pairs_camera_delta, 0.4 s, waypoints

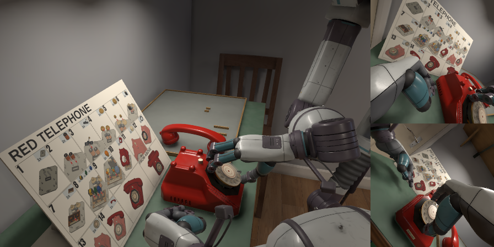R 110 121 682, -46 54 71, -88 -42 -24, 74, tips 21 9 153, 30 103 155, 6 103 155. L -11 203 616, 24 -2 97, 97 4 -24, 0, tips 29 -53 100, 26 -59 153, 8 -54 93. Base. Camera 503, 1 -90 -44

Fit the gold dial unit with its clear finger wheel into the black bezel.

R: position x=-1 y=+0 z=+0 rotation rx=-8.8 ry=+13.0 rz=+9.8 grip=-15 thumb thumb_x=+2 thumb_y=+19 thumb_z=-1 index index_x=-1 index_y=-12 index_z=-1 middle middle_x=+0 middle_y=-6 middle_z=-1 | L: position x=+0 y=+1 z=+0 thumb thumb_x=+0 thumb_y=-2 thumb_z=+0 index index_x=-1 index_y=-1 index_z=+0 middle middle_x=+0 middle_y=+0 middle_z=+0 | base forward=+0 left=+0 turn_left=+0.0
